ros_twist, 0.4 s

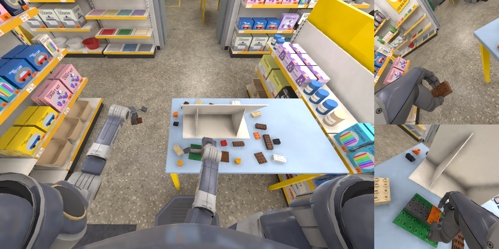R 414 -95 791, 0 -1 -100, 99 -13 0, 23, tips 17 21 105, 17 73 106, 7 44 65, -10 42 57, -21 40 52. L 585 313 844, -1 0 -100, -96 -28 1, 25, tips 14 -27 124, 23 -67 125, 6 -67 125, -10 -43 56, -22 -41 51. Base. Head 0 56. Camera 104 2 1513, 56 0 -83, 0 -100 0

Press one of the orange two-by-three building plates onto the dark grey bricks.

right_twist: {linear: {x: -0.001, y: 0.000, z: 0.019}, angular: {x: 0.00, y: 0.00, z: 0.00}}
right_gripper: {position: 0.024}
right_thumb: {thumb_x: -0.003, thumb_y: -0.001, thumb_z: 0.001}
right_index: {index_x: -0.003, index_y: 0.002, index_z: 0.001}
right_middle: {middle_x: 0.000, middle_y: -0.001, middle_z: 0.012}
right_ring: {ring_x: 0.000, ring_y: 0.000, ring_z: 0.008}
right_little: {little_x: 0.001, little_y: -0.002, little_z: 0.011}
left_twist: {linear: {x: 0.000, y: 0.000, z: 0.000}, angular: {x: 0.00, y: 0.00, z: 0.00}}
left_gripper: {position: 0.010}
left_thumb: {thumb_x: 0.000, thumb_y: 0.000, thumb_z: 0.000}
left_index: {index_x: 0.000, index_y: 0.000, index_z: 0.000}
left_middle: {middle_x: 0.000, middle_y: 0.000, middle_z: 0.000}
left_ring: {ring_x: 0.000, ring_y: 0.000, ring_z: 0.000}
left_little: {little_x: 0.000, little_y: 0.000, little_z: 0.000}
cmd_vel: {linear: {x: 0.000, y: 0.000}, angular: {z: 0.000}}
head: {pan: 0.00, tilt: 0.00}
